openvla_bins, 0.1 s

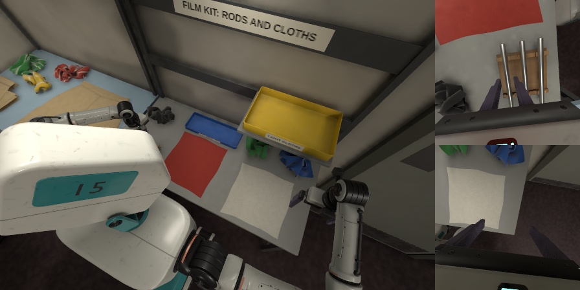R 345 248 730, 1 49 87, 90 37 -22, 128. L -398 -25 1082, 1 50 87, -51 75 -42, 36. Base. Camera 973, -1 -49 -87

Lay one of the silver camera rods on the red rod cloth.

128 128 128 128 128 128 255 128 129 129 129 127 128 72 128 128 128
